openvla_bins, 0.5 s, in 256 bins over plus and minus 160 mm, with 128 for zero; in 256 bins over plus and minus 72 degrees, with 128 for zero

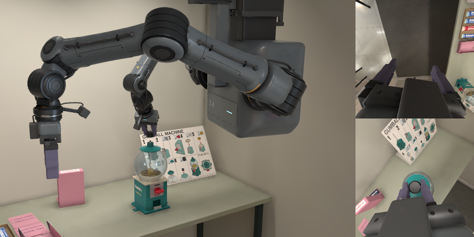R -123 59 1950, 11 67 73, 98 6 -19, 31. L -316 120 1095, -1 97 23, -31 -22 92, 94. Base. Camera 864, 1 -97 -23

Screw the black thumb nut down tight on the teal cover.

128 144 131 128 128 128 57 128 128 128 128 128 128 255 128 128 128
